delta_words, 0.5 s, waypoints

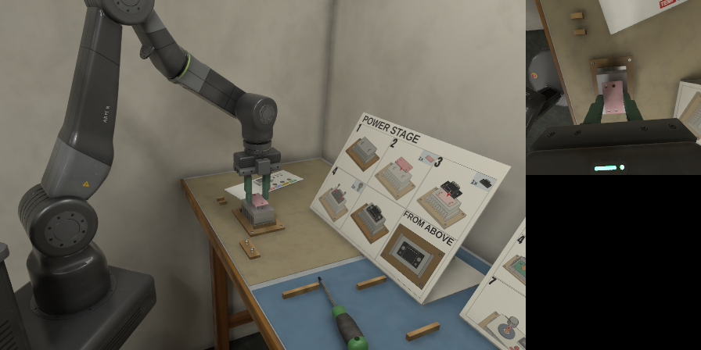R -9 445 885, 0 100 0, 92 -1 40, 35. Camera 518, 0 40 92, 100 -1 0

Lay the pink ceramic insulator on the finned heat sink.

R down 14 tipaway 0 close 3
